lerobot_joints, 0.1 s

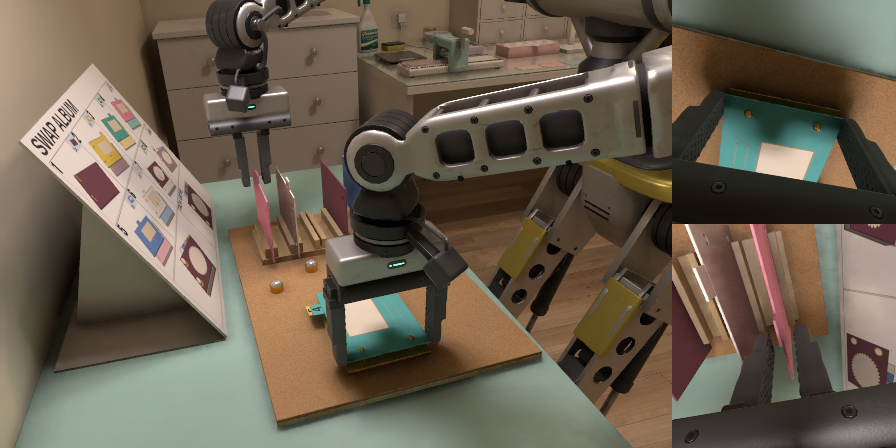R joints 98 4 -117 48 -66 76 -51, 576 -60 119, 0 0 -100, 100 1 0, 19. L joints 83 46 -100 85 -94 74 -49, 493 258 39, 0 -1 -100, 100 1 0, 94. Torso joints 382. Base. Camera 651 676 404, -23 -86 -45, -96 28 -5
{"right_j1.pos": 98.0, "right_j2.pos": 4.1, "right_j3.pos": -117.2, "right_j4.pos": 48.5, "right_j5.pos": -65.6, "right_j6.pos": 75.9, "right_j7.pos": -51.3, "right_grip.pos": 17, "left_j1.pos": 82.6, "left_j2.pos": 46.2, "left_j3.pos": -99.5, "left_j4.pos": 85.5, "left_j5.pos": -94.0, "left_j6.pos": 74.4, "left_j7.pos": -49.0, "left_grip.pos": 85, "t1.pos": 382.2, "forward.pos": 0.0, "left.pos": 0.0, "turn_left.pos": 0.0}

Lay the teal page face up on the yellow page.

{"right_j1.pos": 97.5, "right_j2.pos": 4.0, "right_j3.pos": -117.4, "right_j4.pos": 48.4, "right_j5.pos": -65.9, "right_j6.pos": 75.3, "right_j7.pos": -51.3, "right_grip.pos": 17, "left_j1.pos": 81.8, "left_j2.pos": 45.9, "left_j3.pos": -99.7, "left_j4.pos": 84.9, "left_j5.pos": -94.3, "left_j6.pos": 73.6, "left_j7.pos": -49.0, "left_grip.pos": 81, "t1.pos": 382.3, "forward.pos": -0.1, "left.pos": 0.0, "turn_left.pos": 0.0}
